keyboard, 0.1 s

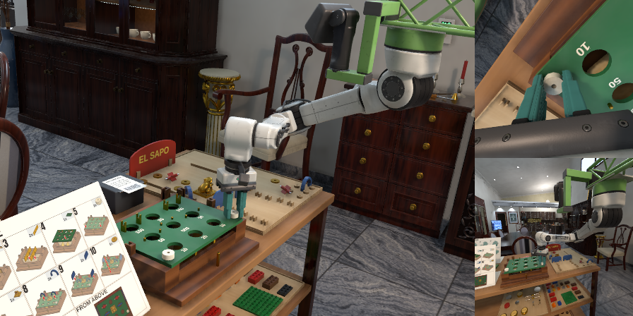R 38 619 1256, 0 100 0, -93 0 -36, 25. Base. Camera 720, 3 35 94, 100 -8 0

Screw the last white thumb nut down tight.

> z10
